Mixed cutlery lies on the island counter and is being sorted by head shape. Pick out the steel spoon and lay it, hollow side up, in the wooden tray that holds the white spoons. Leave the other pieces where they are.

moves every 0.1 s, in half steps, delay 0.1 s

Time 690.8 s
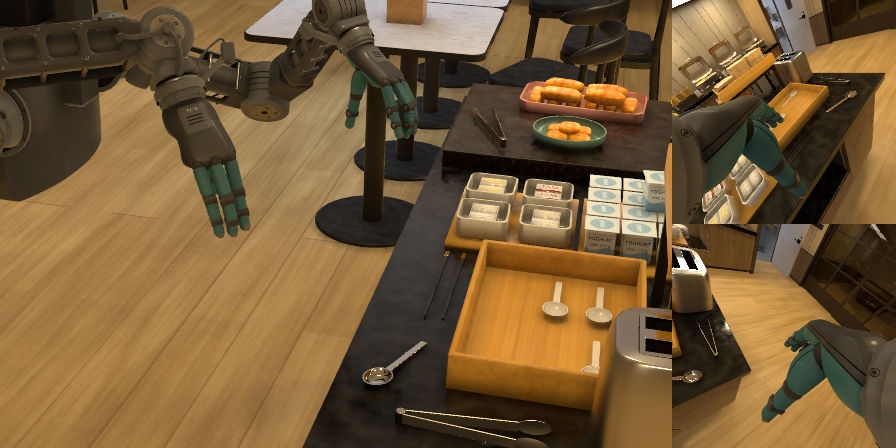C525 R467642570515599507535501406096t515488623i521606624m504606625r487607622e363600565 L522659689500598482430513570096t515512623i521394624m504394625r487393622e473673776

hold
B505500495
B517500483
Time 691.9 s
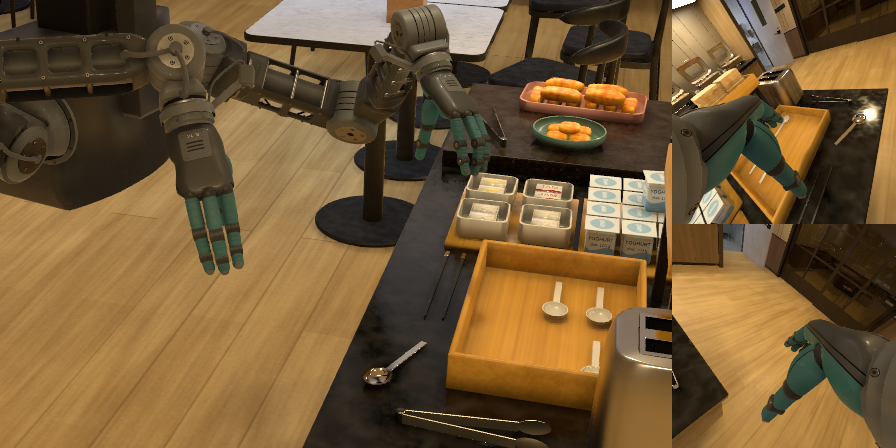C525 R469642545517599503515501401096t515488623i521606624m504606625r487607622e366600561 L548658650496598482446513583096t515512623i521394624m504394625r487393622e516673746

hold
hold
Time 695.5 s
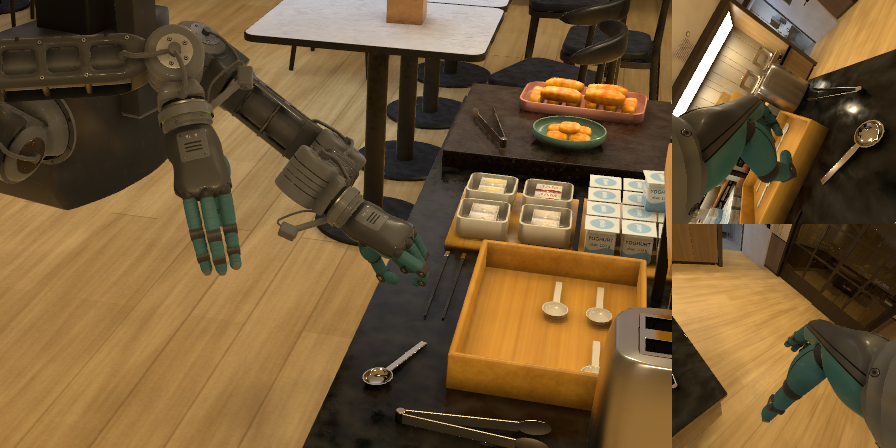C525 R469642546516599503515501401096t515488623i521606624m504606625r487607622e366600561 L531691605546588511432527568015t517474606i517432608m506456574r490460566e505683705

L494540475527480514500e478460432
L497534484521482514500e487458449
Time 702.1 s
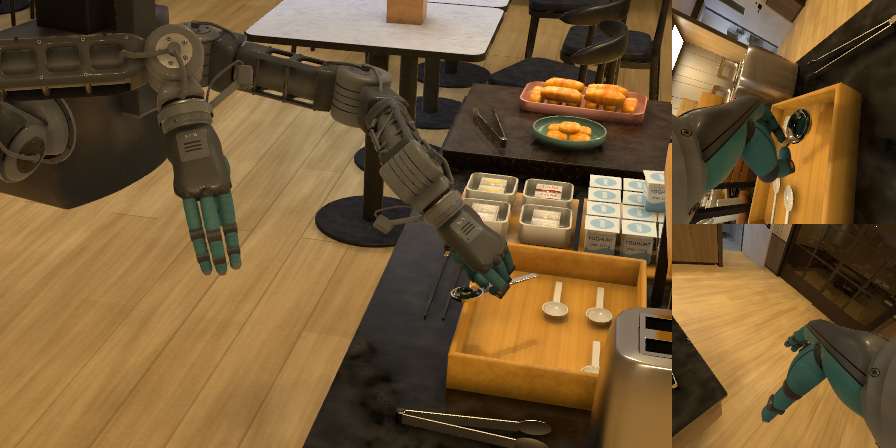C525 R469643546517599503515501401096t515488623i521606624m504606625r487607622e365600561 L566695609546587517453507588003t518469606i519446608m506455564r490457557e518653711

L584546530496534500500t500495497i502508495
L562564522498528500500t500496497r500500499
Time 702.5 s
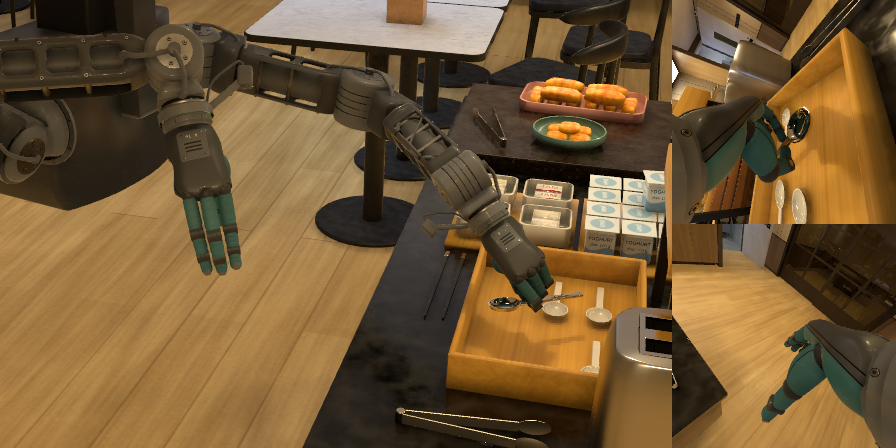C525 R469642546517599503515501401096t515488623i521606624m504606625r487607622e365600561 L582705614548587505473509596002t518467607i520445608m506455563r490457556e519657718

L508562503t499498498i500507496
L502552500t499500498i499505497
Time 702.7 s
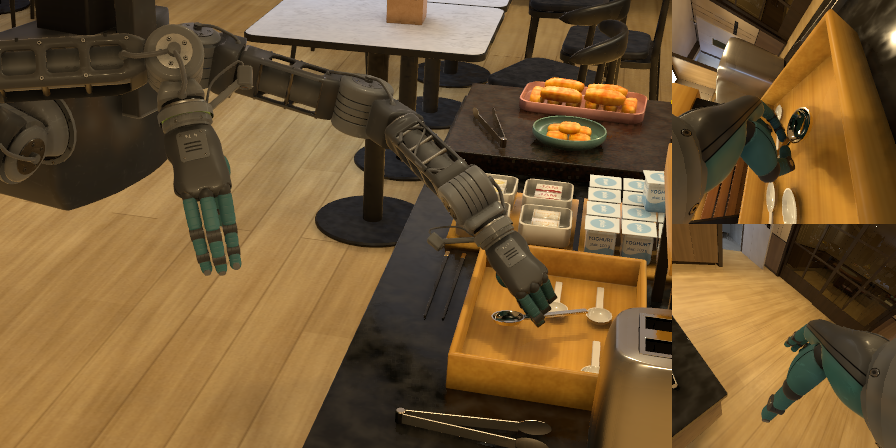C525 R469642546516599503515501401096t515488623i521606624m504606625r487607622e365600561 L583712614549587503476510597002t518467607i520445608m506455563r490457556e519660718

L502540500t499501499r500500501
L500526502m500500501
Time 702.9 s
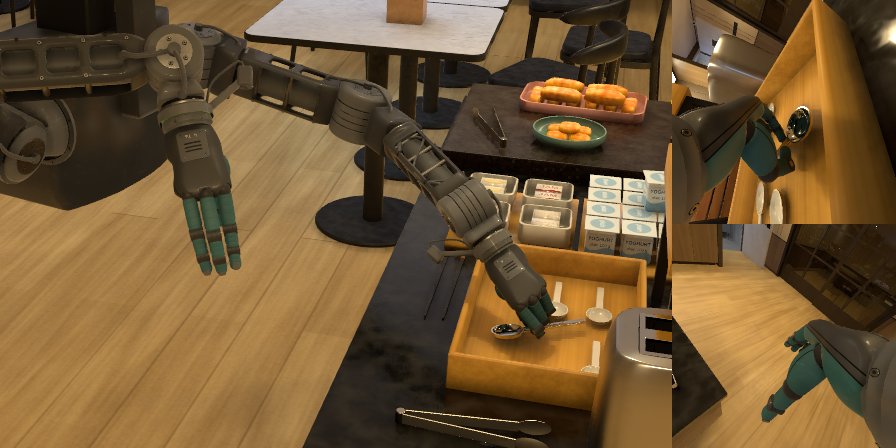C525 R468642546516599503515501401096t515488623i521606624m504606625r487607622e366600561 L583717614549587503477510597003t518469606i519445608m506455563r490457556e518663718

L500514500m500500502r500501502
L500506500
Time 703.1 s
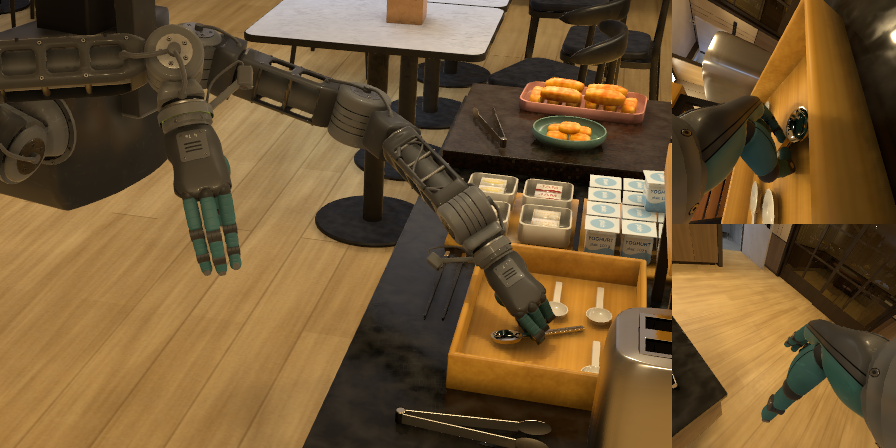C525 R469642546516599503515501401096t515488623i521606624m504606625r487607622e366600561 L583719614549587503476510597004t518469606i519446608m506455563r490457557e518664717

hold
Lt500498499
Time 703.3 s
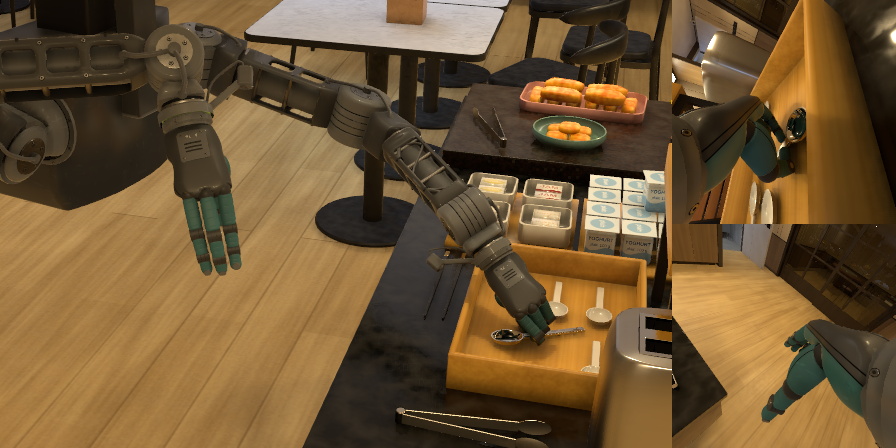C525 R469642546516599503515501401096t515488623i521606624m504606625r487607622e366600561 L583719614549587503476510597004t517469606i519446608m507455565r490458558e517664717

Li501505497m500500499r500499499
Lt500497498i501506496
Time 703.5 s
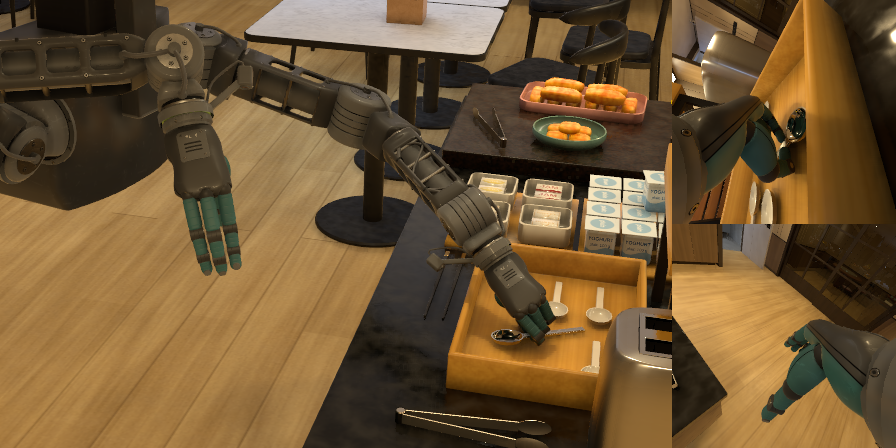C525 R469642546516599503515501401096t515488623i521606624m504606625r487607622e366600561 L583719614549587503476510597004t517469606i519446608m507455565r490458558e517664717

Lt500499499i501503498
Lt500501500i500501500m500500501r500501501
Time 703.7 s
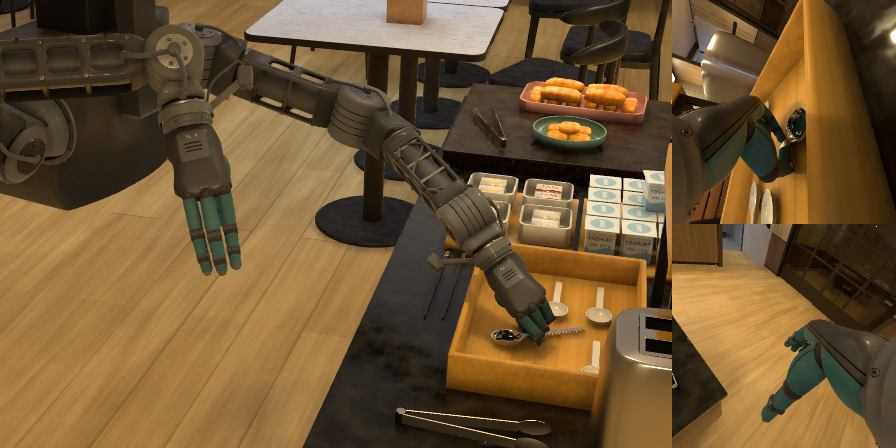C525 R469642546516599503515501401096t515488623i521606624m504606625r487607622e366600561 L583719614549587503476510597003t517469606i519446608m507455564r490457557e517664717

L500500500t500503501i500498500
Lt500505501i499496500
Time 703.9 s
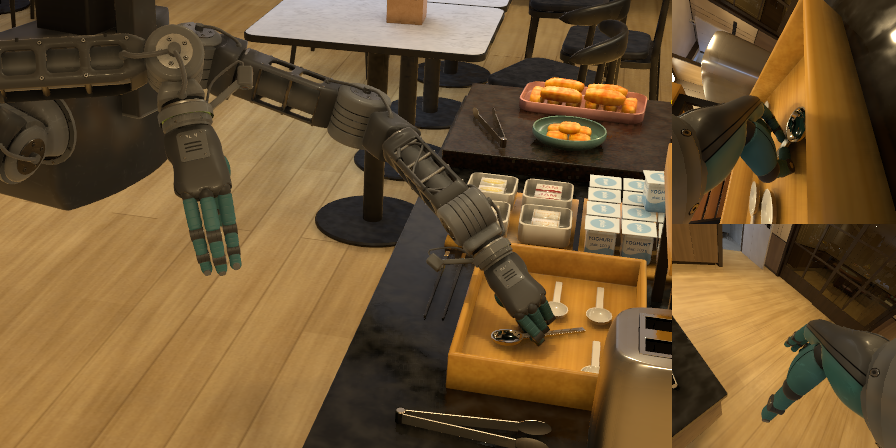C525 R469642546516599503515501401096t515488623i521606624m504606625r487607622e366600561 L583719614549587503476510597004t517469606i519445608m507455564r490458557e517664717

Lt499509501i498486499m500500502r500501502
Lt500510501m500499504r500501505
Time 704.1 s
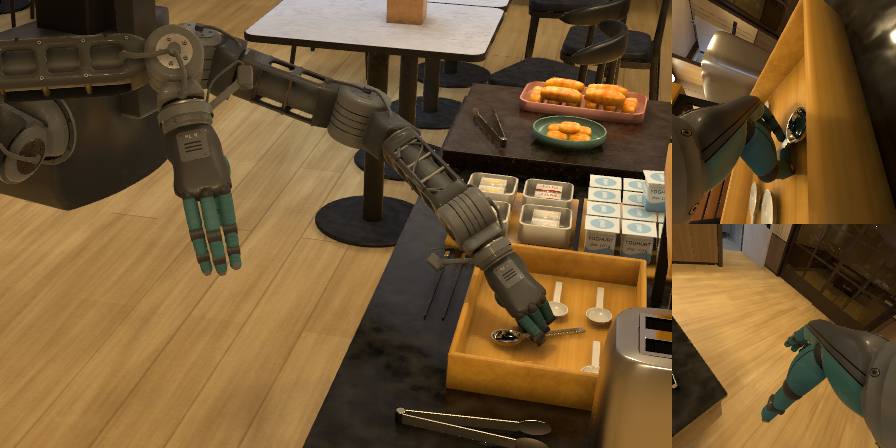C525 R469642546516599503515501401096t515488623i521606624m504606625r487607622e365600561 L583719614549587503476510597008t517472606i518442608m507455565r490458558e517664717

Lt500509501i499492500m500501507r500501506
Lt501506500m500501506r500501505
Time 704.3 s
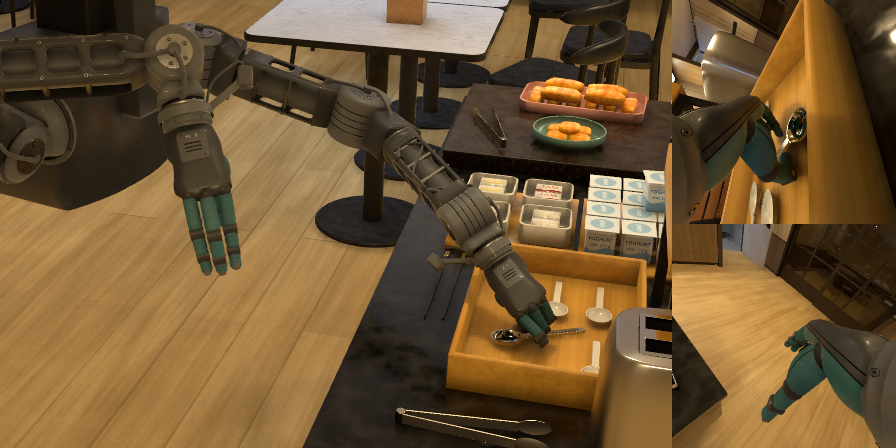C525 R469642546516599503515501401096t515488623i521606624m504606625r487607622e365600561 L583719614549587503476510597020t516478607i517432607m507455568r490459561e517664717

L500496500m500501504
L500488502m500500502r500500502
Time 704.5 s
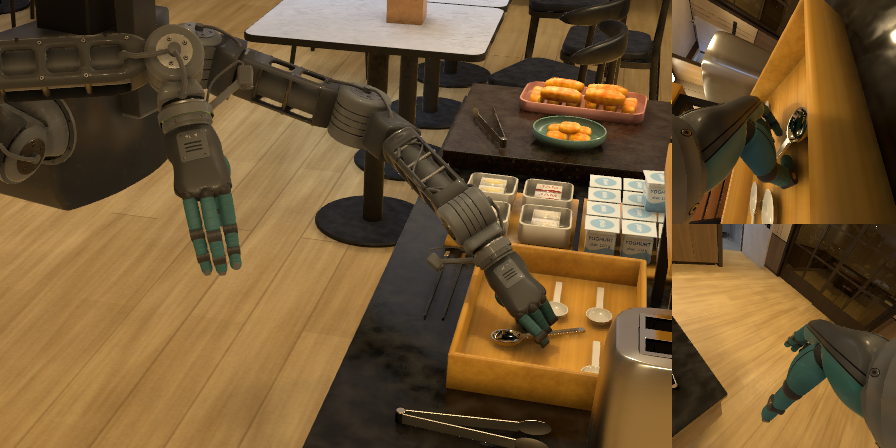C525 R469642546516599503515501401096t515488623i521606624m504606625r487607622e365600561 L583719614549587503476510597023t516482606i517432608m507456572r490460564e517664717

L498472502500500500500t499511508i498488503m500500502
L496456502t498506505e509474511
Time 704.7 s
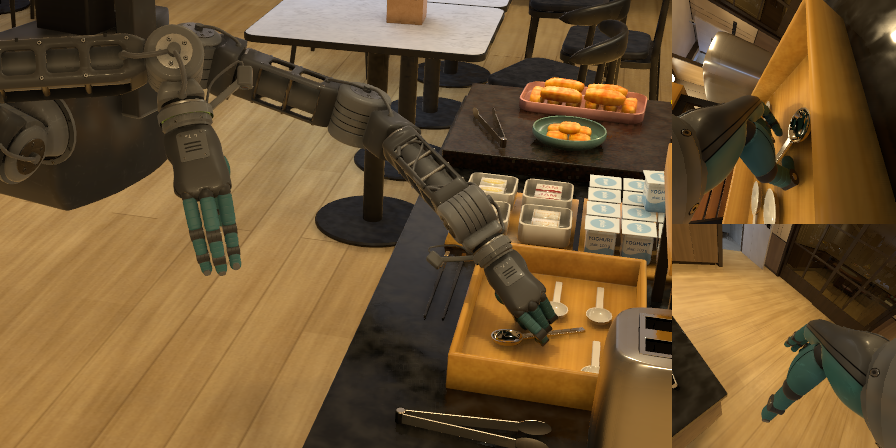C525 R468642546516599503515501401096t515488623i521606624m504606625r487607622e366600561 L583718614549587503476510597024t517483607i517431608m507456573r490460565e518664717

L494440503t498502501
L487428509
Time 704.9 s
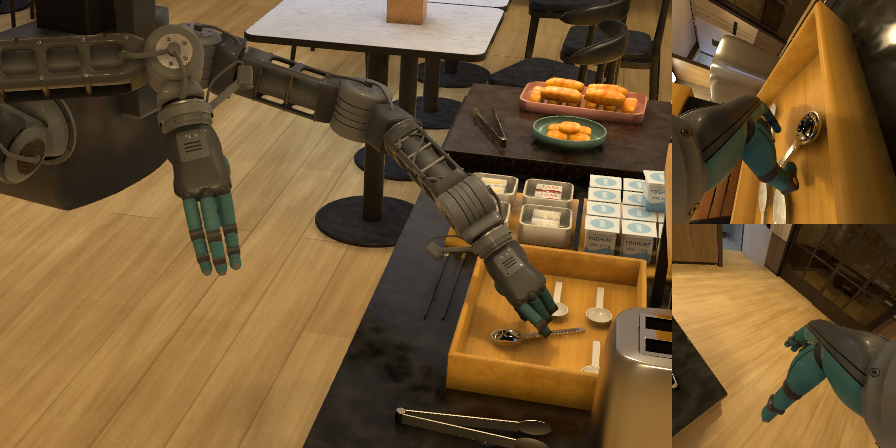C525 R468642546516599503515501401096t515488623i521606624m504606625r487607622e365600561 L583713615549587503476510597036t515489612i515421611m507456574r490460566e518662718

L481420514t500498498
L472416522
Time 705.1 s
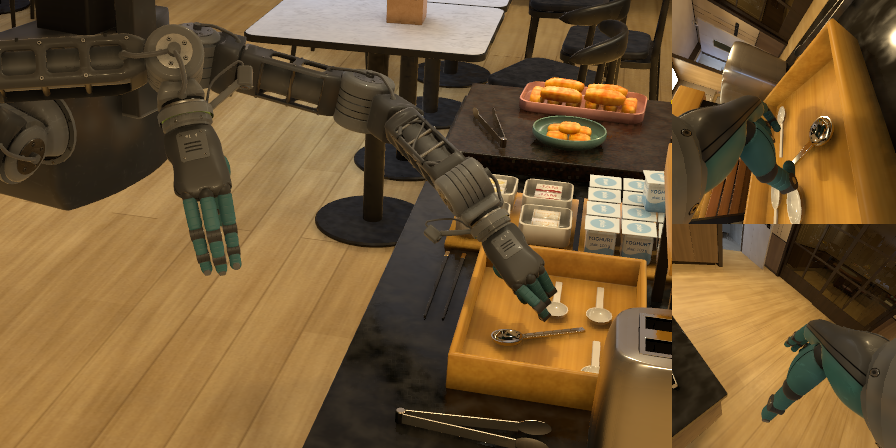C525 R469642546516599503515501401096t515488623i521606624m504606625r487607622e365600561 L581705616549587503476510597034t515487610i515420611m507456574r490460566e520658721

L468420523
L468432523
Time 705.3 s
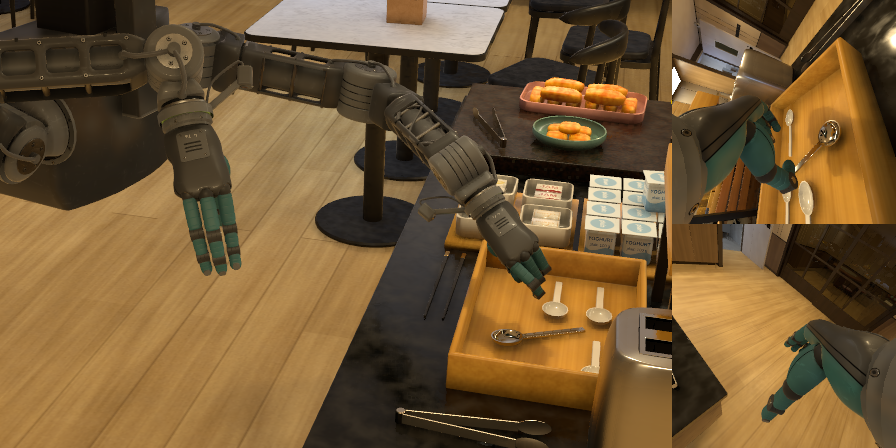C525 R469642546517599503515501401096t515488623i521606624m504606625r487607622e365600561 L578696618550587503476510597034t515487610i515420611m507456574r490460566e521655725

L472448520e505474531
L476460516e504478524
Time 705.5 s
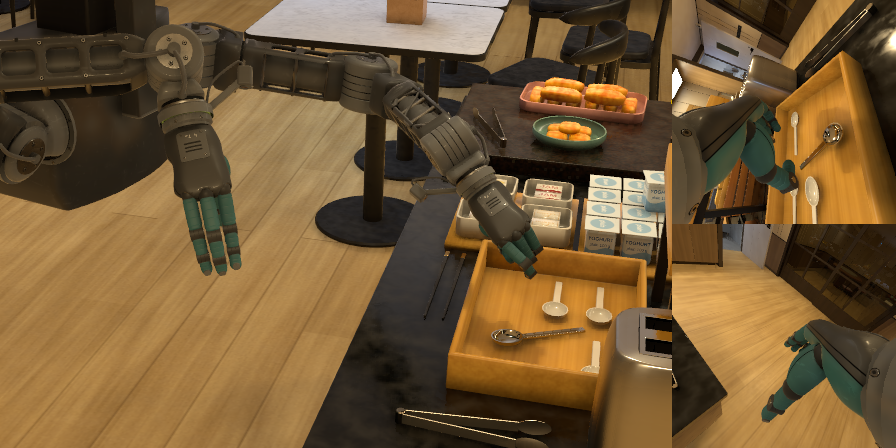C525 R469642546517599503515501401096t515488623i521606624m504606625r487607622e365600561 L575690620550587503477510597034t515487610i515420611m507456574r490460566e522653729

L485474513e503484516
L491490505
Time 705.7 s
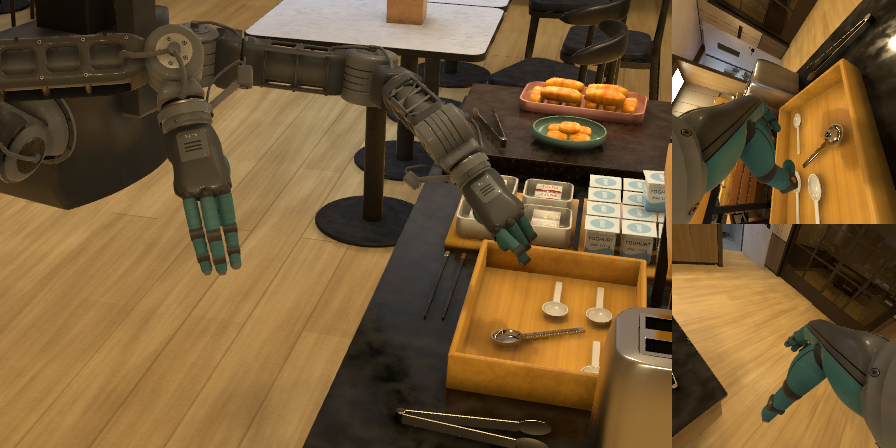C525 R469642546517599503515501401096t515488623i521606624m504606625r487607622e365600561 L573686622550587503477510597034t515487610i515420611m507456574r490460566e522650731

L498496502
hold
